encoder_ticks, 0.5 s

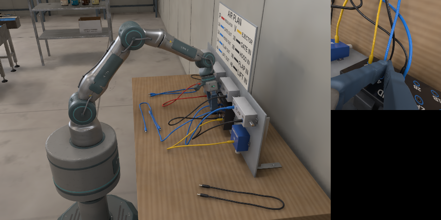R joints -14 33 87 -26 57 19, 659 66 914, 19 -34 -92, -12 92 -36, 0. Torso joints 50. Base. Camera 414 -1222 1663, 0 87 -50, 100 -1 -1
1883,2422,3034,1747,2701,2267,0,50,0,0,2048

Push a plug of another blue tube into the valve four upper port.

1884,2386,3119,1705,2612,2322,17,50,0,0,2048
